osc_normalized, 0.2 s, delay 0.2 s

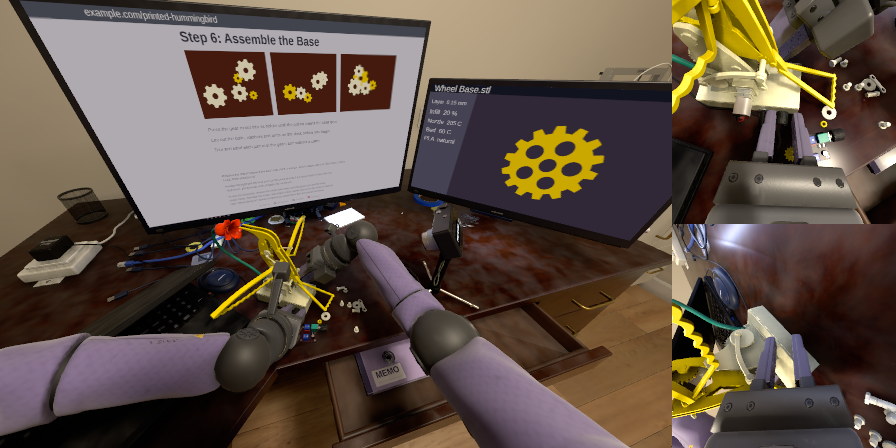R 519 -40 28, 21 69 -69, 1 -71 -71, 18. L 436 -13 23, 70 -36 -61, -52 -85 -9, 18. Head -15 34. Camera 153 -23 423, 80 -21 -56, -26 -97 0

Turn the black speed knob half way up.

[0.000, 0.000, 0.000, 0.000, 0.000, 0.000, 0.51, 0.000, 0.001, 0.000, -0.021, 0.019, 0.002, 0.47, 0.000, 0.000]
